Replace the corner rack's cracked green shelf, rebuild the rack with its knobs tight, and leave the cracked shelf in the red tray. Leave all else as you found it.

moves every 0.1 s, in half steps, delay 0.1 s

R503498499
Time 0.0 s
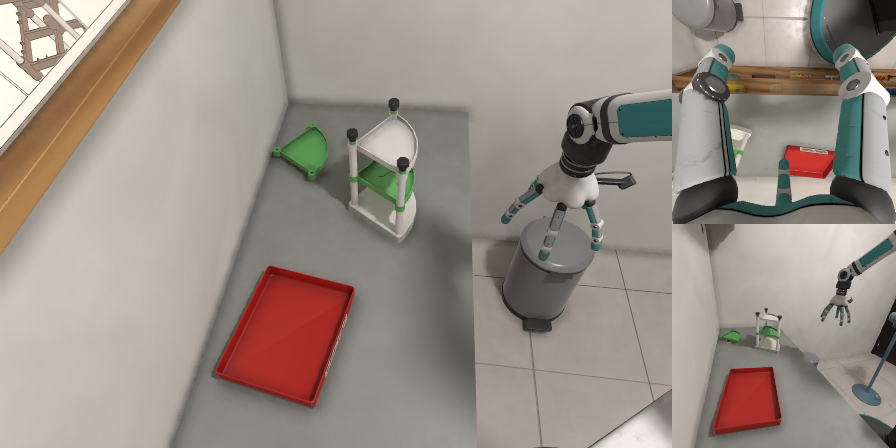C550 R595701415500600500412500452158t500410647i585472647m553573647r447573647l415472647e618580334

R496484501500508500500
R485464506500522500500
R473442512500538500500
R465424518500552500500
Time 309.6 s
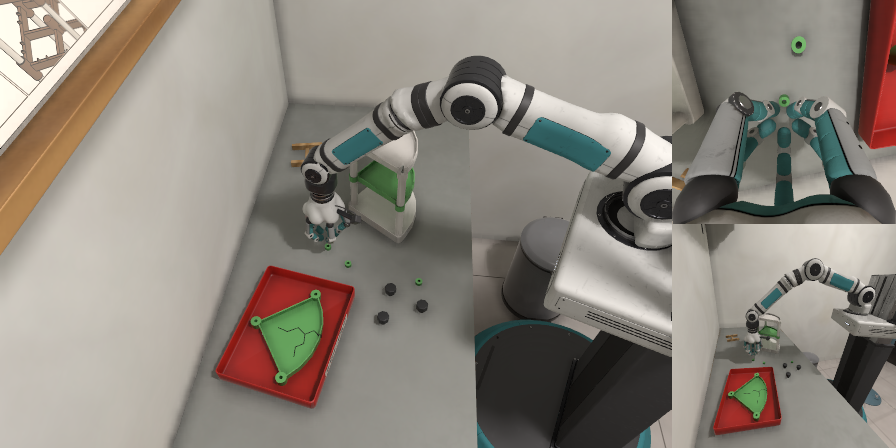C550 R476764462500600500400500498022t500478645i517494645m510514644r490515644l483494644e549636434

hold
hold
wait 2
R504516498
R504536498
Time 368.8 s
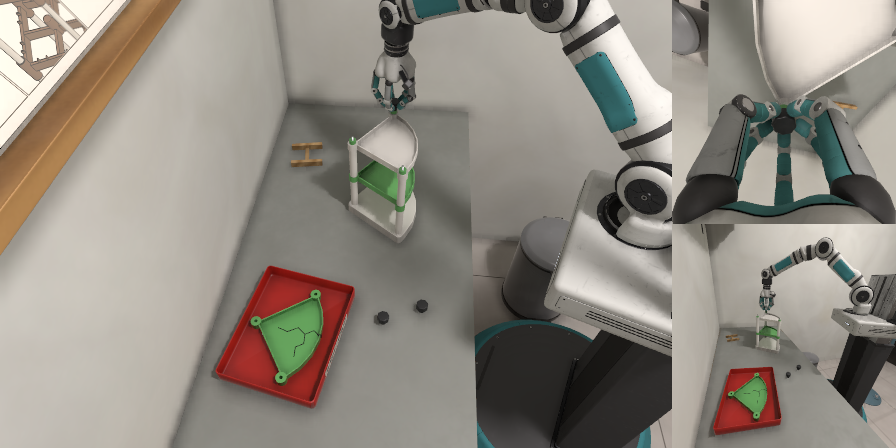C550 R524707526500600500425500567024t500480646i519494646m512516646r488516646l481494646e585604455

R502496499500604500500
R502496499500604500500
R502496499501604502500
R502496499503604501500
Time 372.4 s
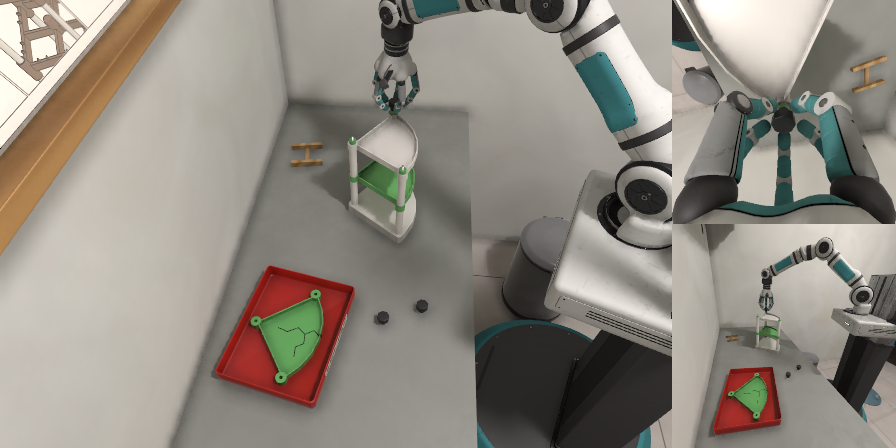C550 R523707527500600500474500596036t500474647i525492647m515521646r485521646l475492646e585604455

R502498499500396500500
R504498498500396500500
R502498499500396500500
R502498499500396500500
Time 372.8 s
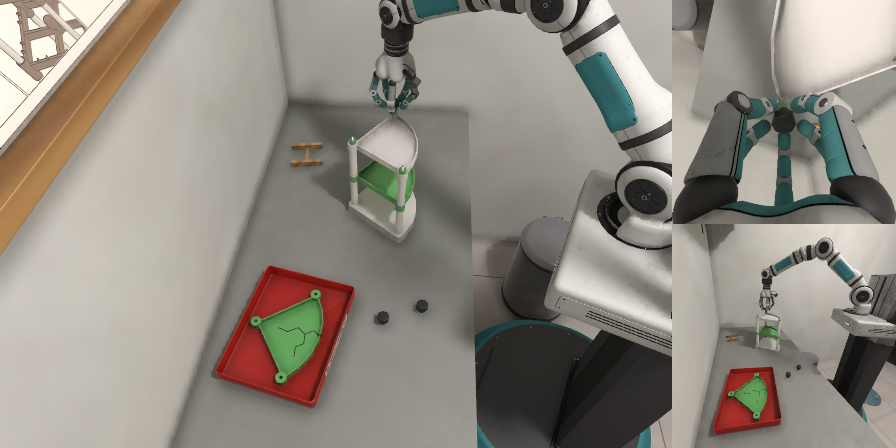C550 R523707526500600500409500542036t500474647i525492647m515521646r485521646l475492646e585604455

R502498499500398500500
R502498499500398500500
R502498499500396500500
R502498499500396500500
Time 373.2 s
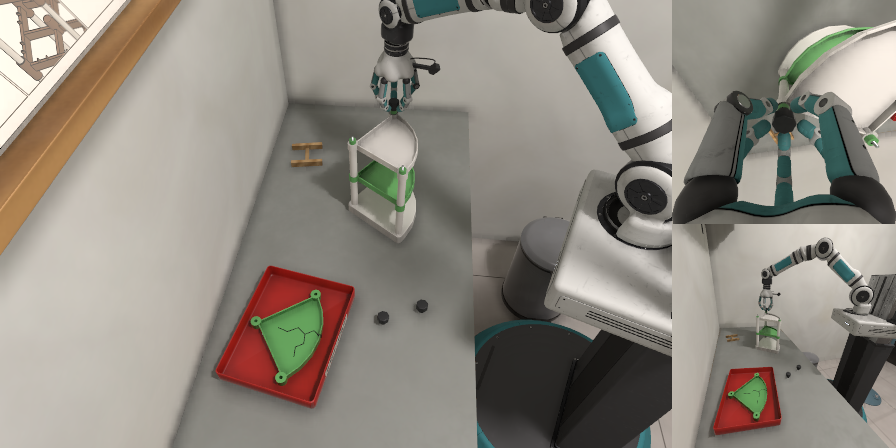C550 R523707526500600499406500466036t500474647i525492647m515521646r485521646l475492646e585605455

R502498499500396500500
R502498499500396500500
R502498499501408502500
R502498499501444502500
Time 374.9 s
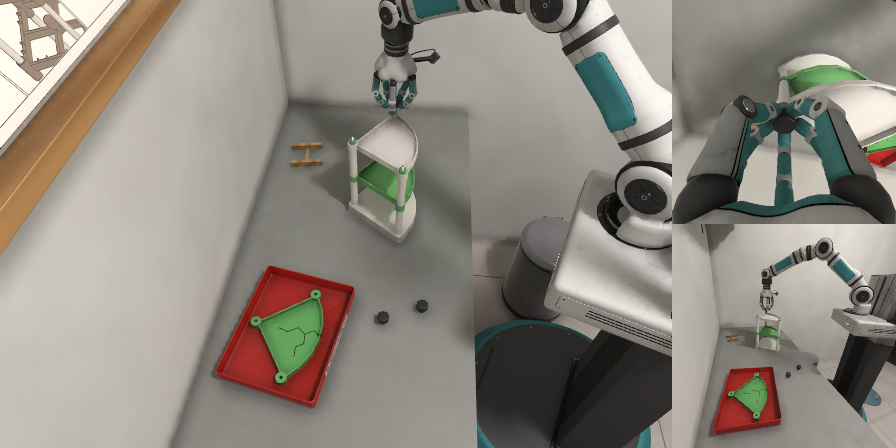C550 R523707526500600500422500438023t500481646i519493646m512516646r489516646l482494646e585605455

R502496499500602500500
R502496499500602500500
R502496499500604500500
R502496499500604500500
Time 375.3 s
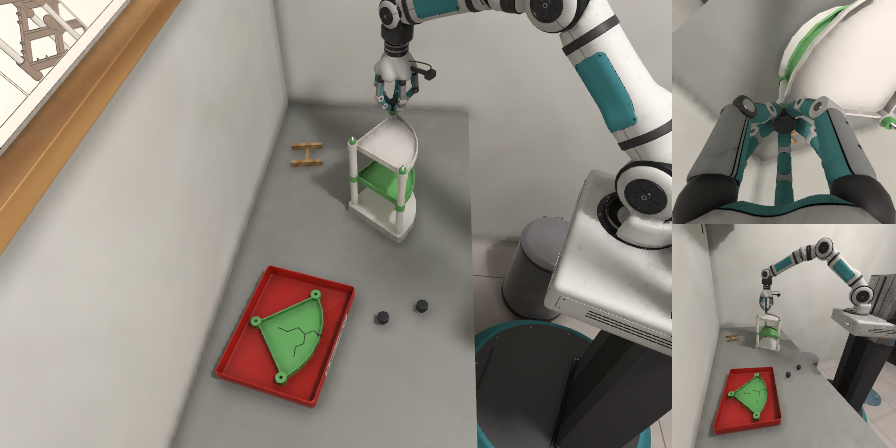C550 R524708526500600500401500510023t500481646i519493646m512516646r489516646l482494646e585605455

R502496499500602500500
R502496499500602500500
R502496499501604502500
R502496499501604502500
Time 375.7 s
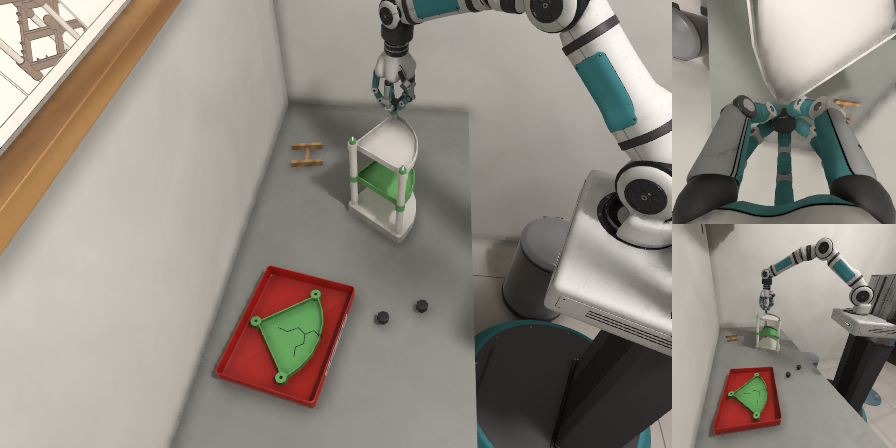C550 R524708526500600500429500570023t500481646i519493646m512516646r489516646l482494646e585605455

R502496499500602500500i479509487m485483487r512481487
R500496500500602500500
R502496499500604500500
R502494499500604500500
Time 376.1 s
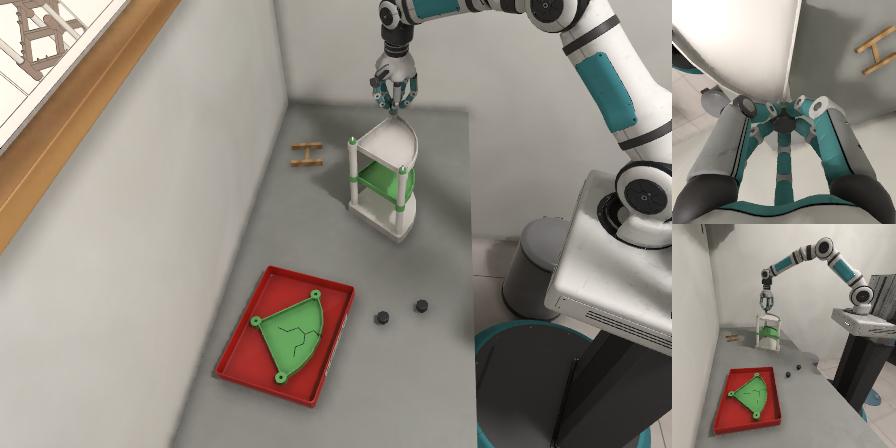C550 R524708526500600500507500600023t500481646i518493646m512516646r489516646l482494646e585604455

R502496499500592500500t500513493i483508489m487486489r510484489l518504489
R502496499500574500500t500510495i486508492m489488492r508486492l515503492
R502494499500564500500
R502496499500562500500t500511494i485508491m488487491r509485491l517503491
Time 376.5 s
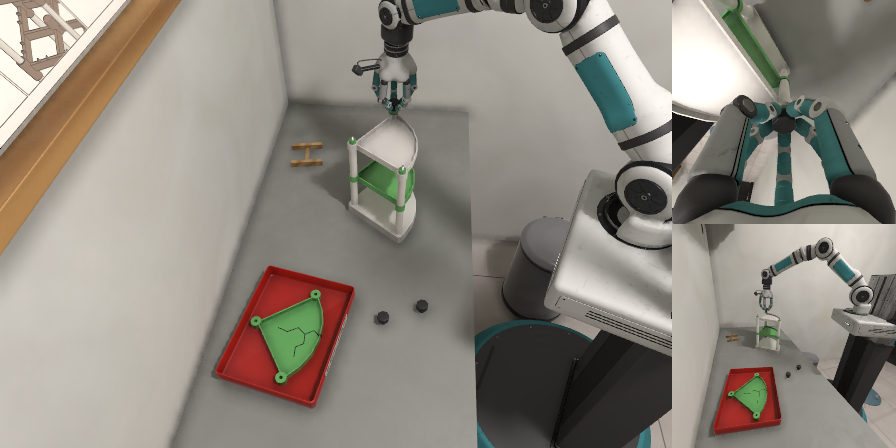C550 R524708526500600500568500573023t500481646i519493646m512516646r489516646l482494646e585605455

R502496499502560499500t500513493i483509489m486485489r511483489l519504489
R502496499502560499500t500514492i481509488m485484487r512481487l521504488
R502496499501562502500t500515491i480510487m484483486l522504487
R503496501501562502500
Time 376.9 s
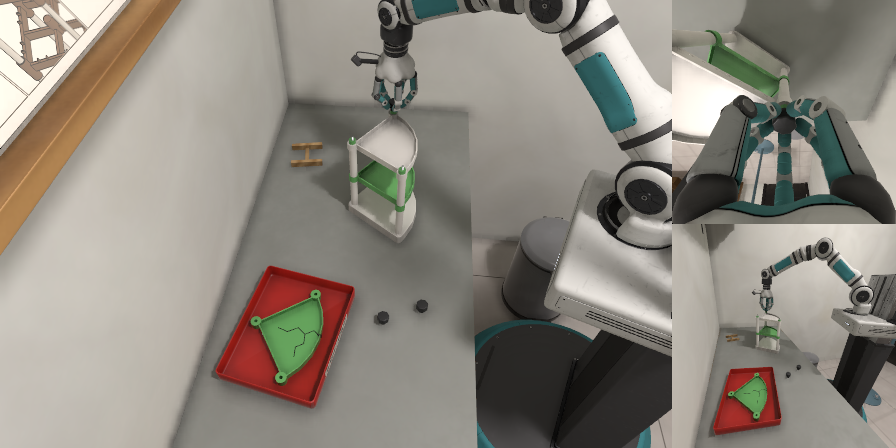C550 R523708526501600500593499536023t500481646i519493646m512516647r489516647l482495646e584605455

R503494501500560500500t500515492r511480486
R503494501500560500500
R503496501500562500500
R503494501500562500500i480512487m482485486r510479487l522502487
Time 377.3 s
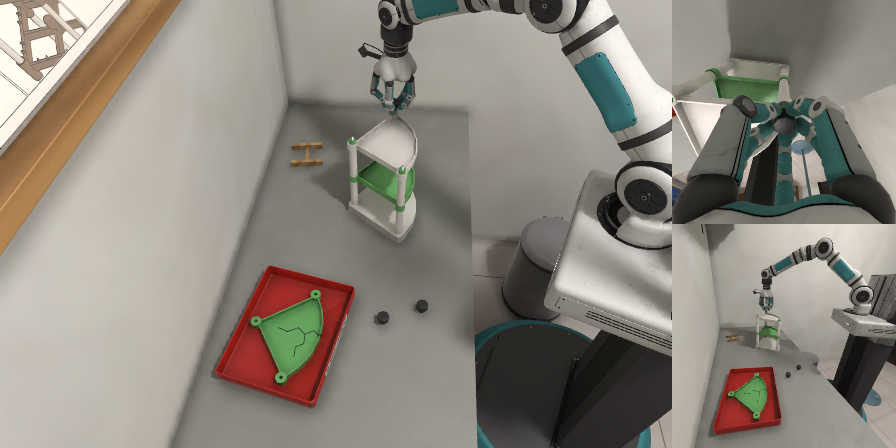C550 R523708526500600500600500492023t500481646i518492646m513515646r490517646l482495646e585605455

R503494501500546500500
R503494501500522500500i481514487r508479487l522500487
hold
Ri481515487m480486486r507478487l523498487
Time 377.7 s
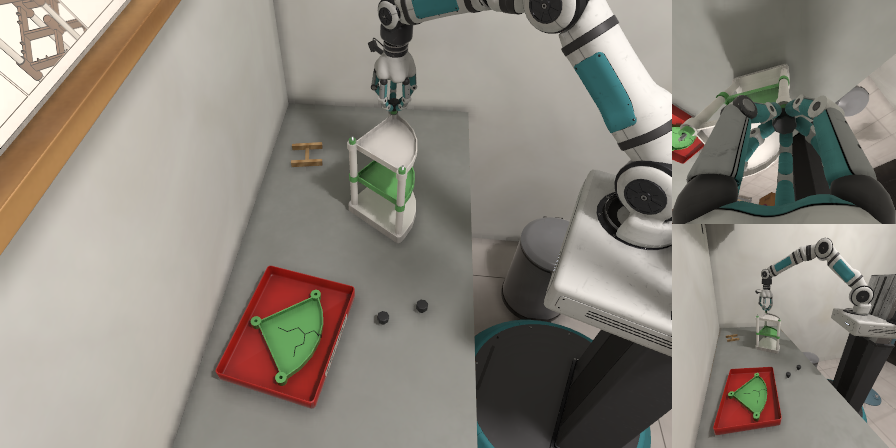C550 R523708526500600500592499462023t500481646i518492646m514515646r491517646l482496646e584605455

Rt501514492i481513487m482485487r509479487l522500488
Rt500507497i491506495m491493495r504489495l511500495
Rt500499500i499500500m500499500r501500500l500501500
Ri501500500m500501500r500501500l499500500
Rr499500500
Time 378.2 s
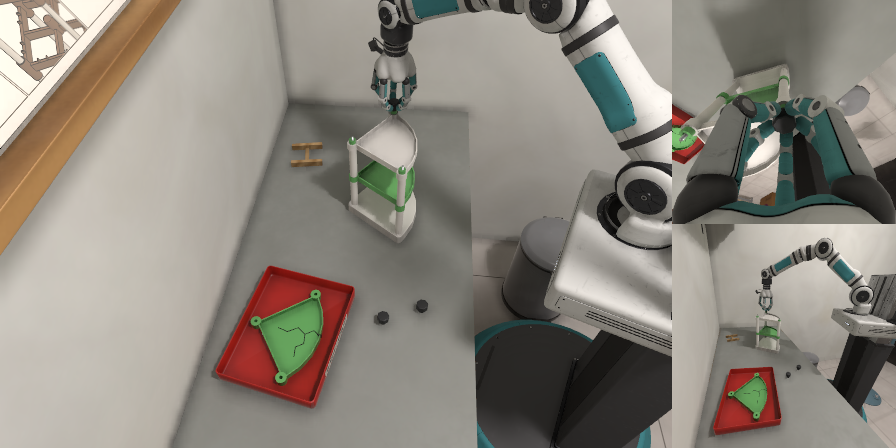C550 R523707526501600500592499461026t500479647i519490647m515515647r491519647l480496647e585605455

Rt500500499i501501499m500501499r499500499l500499499
Rt500499500i502500500m501501500r499500499l500499499
R502484499t500495500i505499500m503505500r496504499l496497499
R501460497t500493500i506499500m503506500r495505499l494496499
R502446487500486500500t500495500i505500500m501505500r495503500l495496500
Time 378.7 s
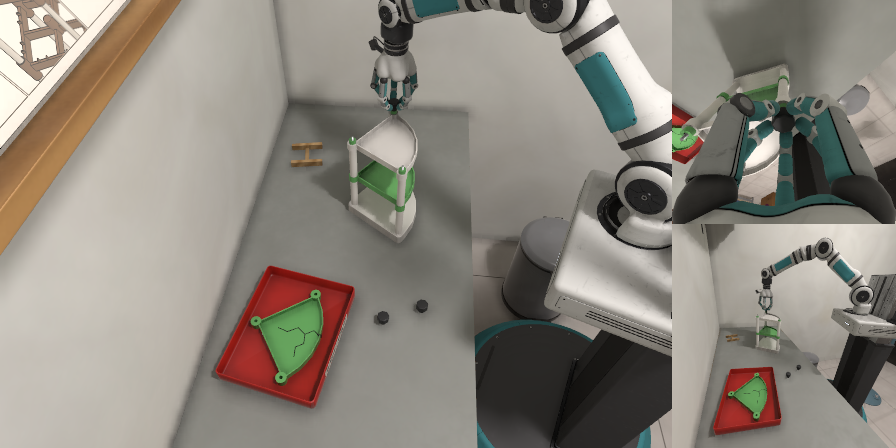C550 R524706527501600500592499461030t500477646i521491646m516517647r489520646l478495646e585604455

R506448472500462500500m500503500
R508462442500436500500
R512478403500418500500m500501500
R515494379500410500500i501501500
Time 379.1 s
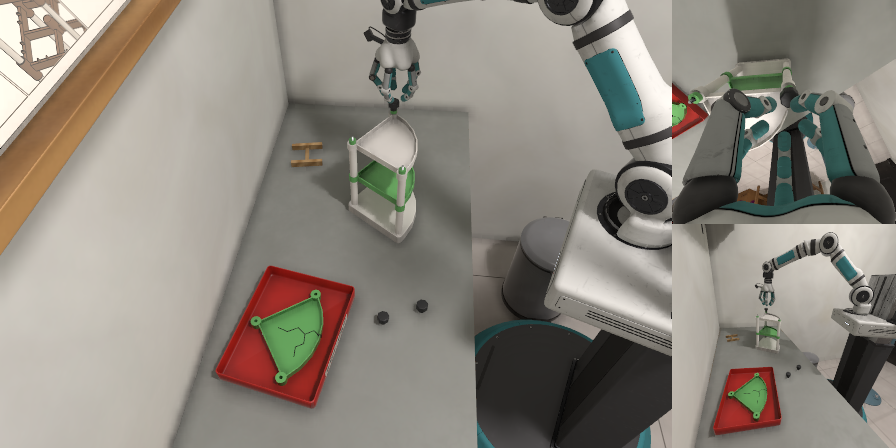C550 R524696520500600500599500486040t500472646i526491646m517522647r484523646l473491646e588597449

R518504371500410500500
R517510369499412498500
R517512369497412499500
R515512370497412499500
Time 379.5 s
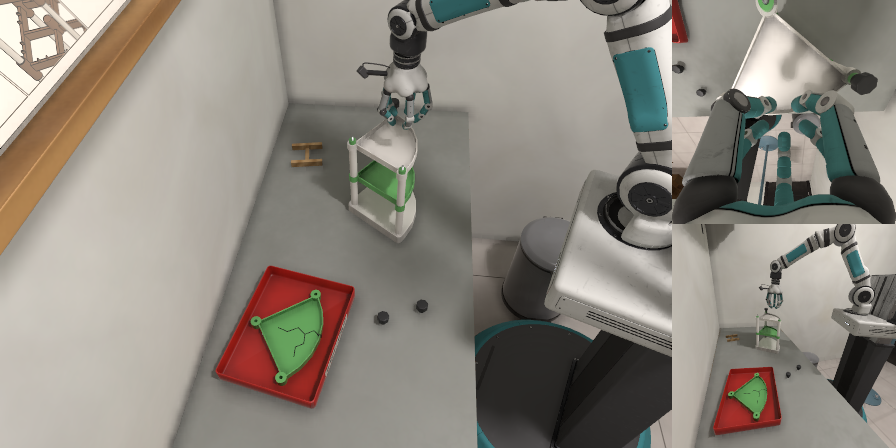C550 R527697493500600501586499551040t500472646i527492646m517522647r484523646l473491646e595586433

R518510371498412501500
R518514371498412501500
R517522373497412499500
R515540379497410499500
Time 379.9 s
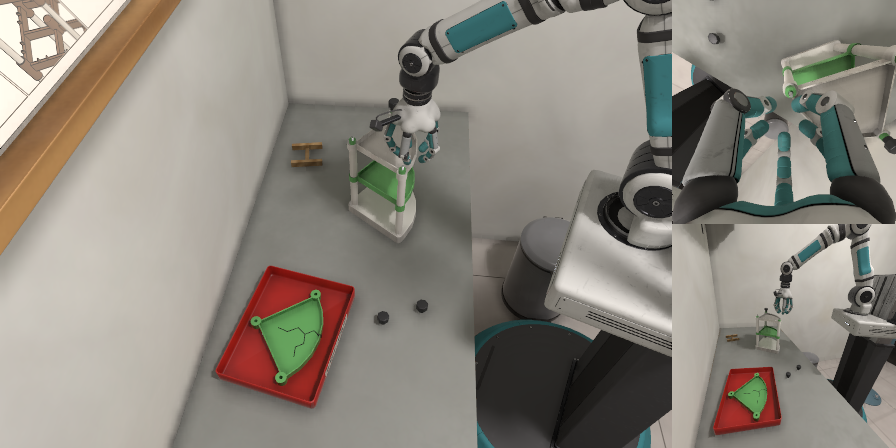C550 R530700465500600501536499593040t500472646i527492646m517522647r484523646l473491646e602579420

R514562389497410499500
R512582403497410499500
R511596417498412501500
R511604426498412501500
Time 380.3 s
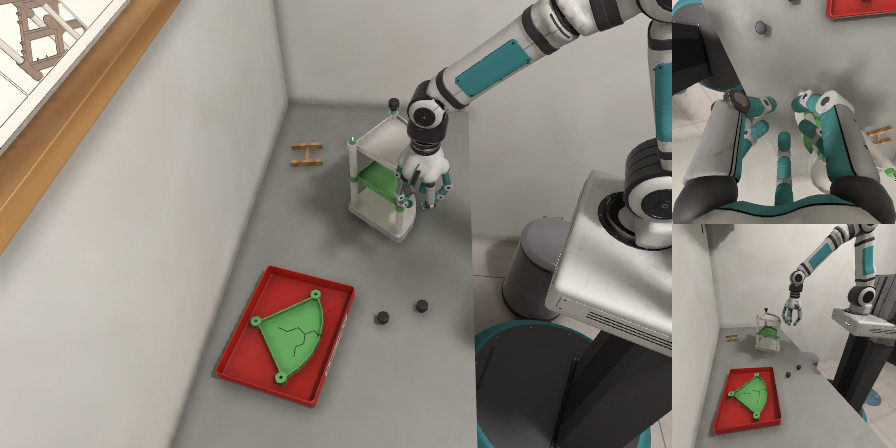C550 R532712440500600501469500595040t500472646i527492646m517522647r484523646l473491646e600579415

R511610431498412501500
R510612434498414501500
R510610438498414501500
R509600443498422501500
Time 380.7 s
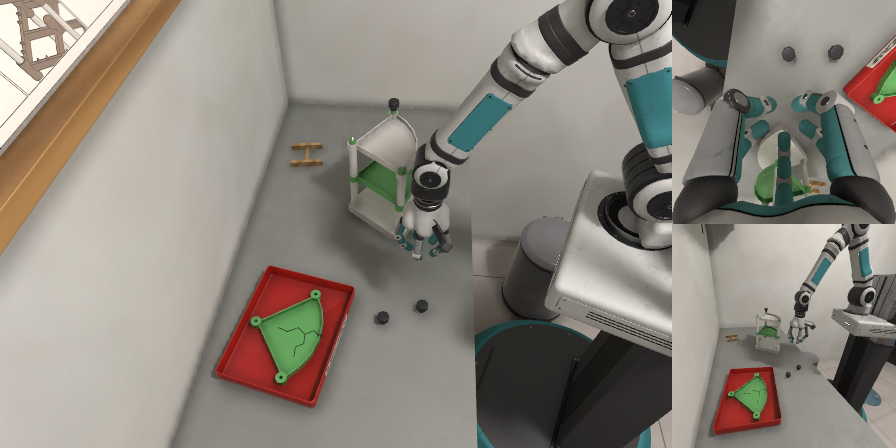C550 R534736425501600500417500556040t500472646i527492646m517522647r484523646l473491646e584586414

R508588451499432503500
R506568461499446503500
R506548472500462500500
R506526486500478500500
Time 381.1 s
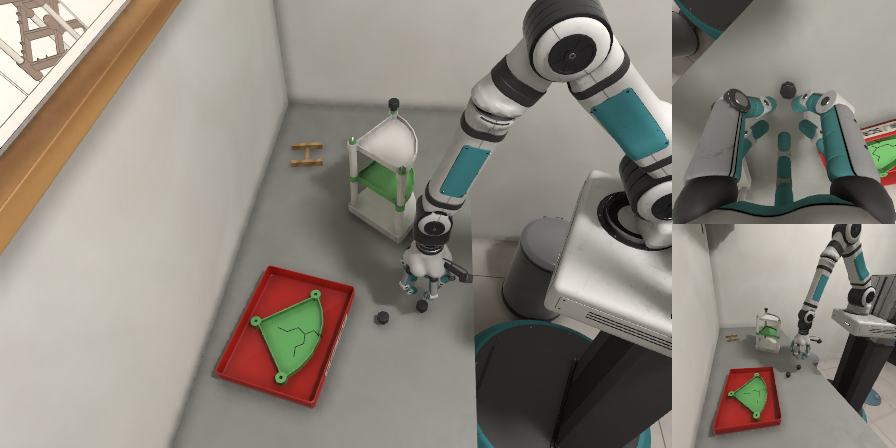C550 R535756414500600500400500508040t500472646i527492646m517522647r484523646l473491646e569597410

R503510494
hold
hold
hold
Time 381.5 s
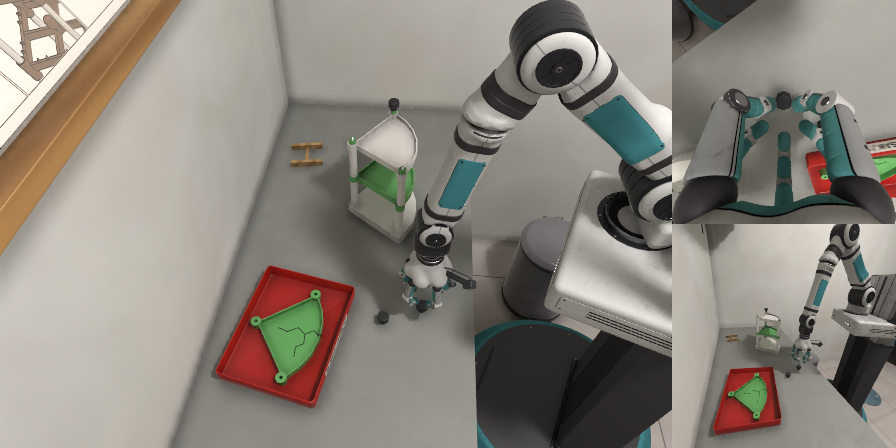C550 R535760411500600500400500498040t500472646i527492646m517522647r484523646l473491646e566600409

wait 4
R501518502
R502540504
R502552504
R503552501
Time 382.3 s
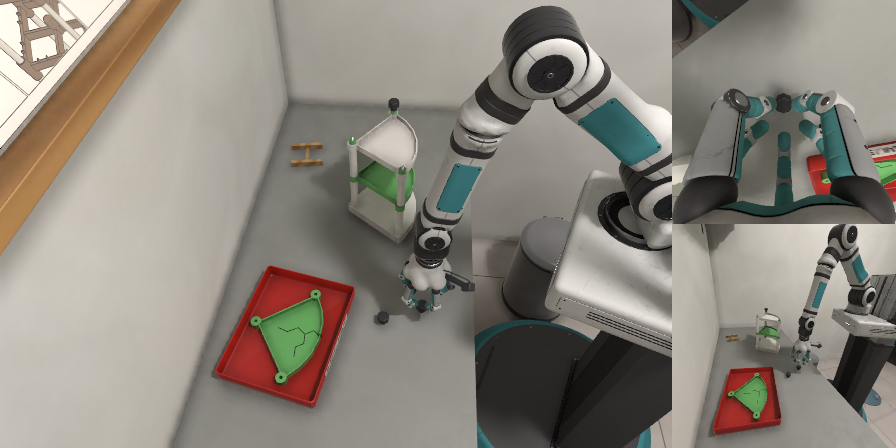C550 R535764412500600500400500498040t500472646i527492646m517522647r484523646l473491646e562603409

R503542501
R503530501
R503516501
hold
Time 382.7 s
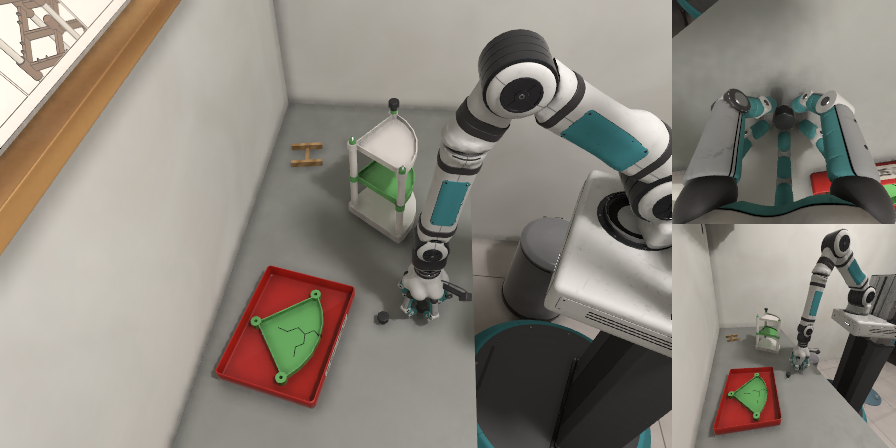C550 R535774412500600500400500498040t500472646i527492646m517522647r484523646l473491646e556611410

hold
hold
Rt500503500i497501500m498497500r501498500l502501500
Rt500506500i494502500m496495500r503495500l506502500
Rt500509500i491503500m495495500r505492500l509503500
